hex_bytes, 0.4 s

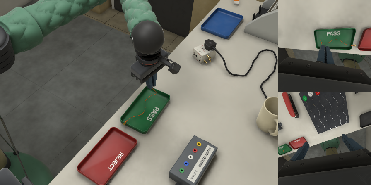R -217 519 156, 0 100 0, -68 0 -73, 110. L 36 708 664, 7 99 13, -73 14 -67, 4. Camera 820, 0 75 66, 100 0 0

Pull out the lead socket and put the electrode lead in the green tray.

8047F18038008007FD00067E4CC69B6A0874802FF3
